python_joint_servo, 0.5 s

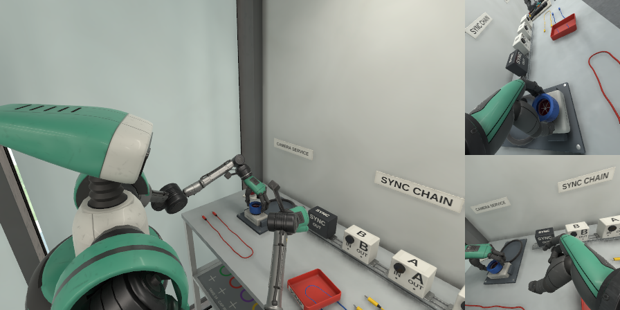R joints 37 19 -34 112 30 -66 72, 532 43 199, 10 76 -64, 99 -13 0, 52, tips 15 1 125, 15 92 125, 6 43 74, -10 40 66, -21 39 60. L joints 46 31 -8 67 63 -92 -62, 575 312 79, -1 1 -100, -46 89 1, 61, tips 15 -8 124, 23 -84 125, 6 -84 125, -10 -40 66, -22 -39 59. Torso joints 296. Base. Camera 66 -548 714, 40 85 -36, 90 -44 -4
right.servo_j([0.646, 0.325, -0.592, 1.949, 0.532, -1.157, 1.261])
right.gripper.move(0.052)
right.move_thumb(0.015, 0.001, 0.125)
right.move_index(0.015, 0.092, 0.125)
right.move_middle(0.006, 0.043, 0.074)
right.move_ring(-0.010, 0.040, 0.066)
right.move_little(-0.021, 0.039, 0.060)
left.servo_j([0.811, 0.534, -0.148, 1.162, 1.099, -1.603, -1.076])
left.gripper.move(0.061)
left.move_thumb(0.015, -0.008, 0.124)
left.move_index(0.023, -0.084, 0.125)
left.move_middle(0.006, -0.084, 0.125)
left.move_ring(-0.010, -0.040, 0.066)
left.move_little(-0.022, -0.039, 0.059)
torso.move(0.296)
base.move(0.000, 0.000, 0.000)

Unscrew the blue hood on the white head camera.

right.servo_j([0.646, 0.324, -0.593, 1.950, 0.531, -1.158, 1.261])
right.move_thumb(0.015, 0.001, 0.124)
right.move_middle(0.006, 0.043, 0.075)
left.servo_j([1.147, 0.454, -0.327, 0.638, 1.147, -1.823, -1.718])
left.move_little(-0.022, -0.039, 0.060)
